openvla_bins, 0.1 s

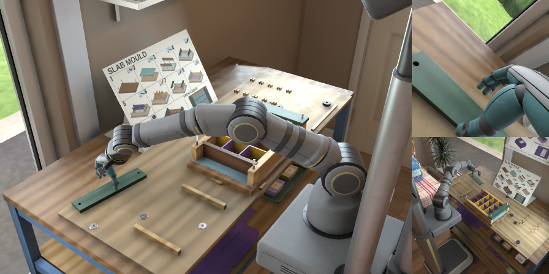R -279 124 1299, 1 83 56, -68 -41 61, 60, tips 13 3 105, 18 76 105, 3 76 106. Base. Camera 879, -1 -83 -56

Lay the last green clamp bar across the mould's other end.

128 132 131 128 128 128 191 128 128 128 128 128 128 128 128 128 128 128 128
